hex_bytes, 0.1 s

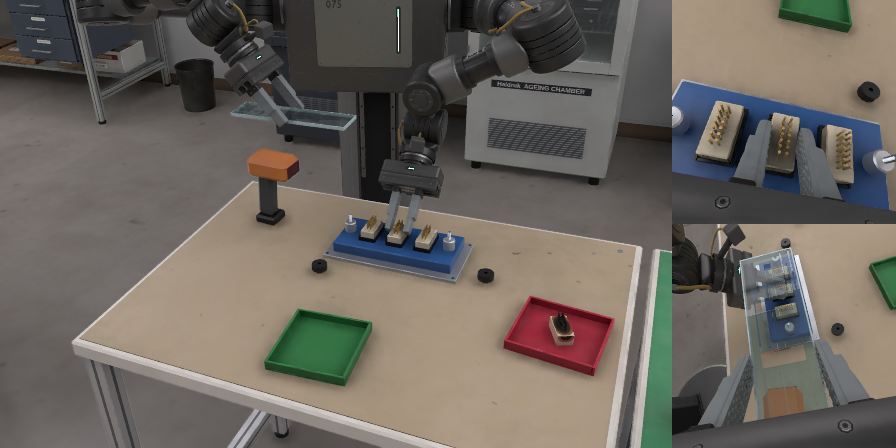R -110 486 1221, 59 77 -26, -40 0 -92, 56. L 84 687 1139, -30 66 -69, -92 0 40, 24. Camera 744, -2 51 86, 100 5 0

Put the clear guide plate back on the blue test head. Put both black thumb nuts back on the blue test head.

800800800800800800949800800800800800800FF3
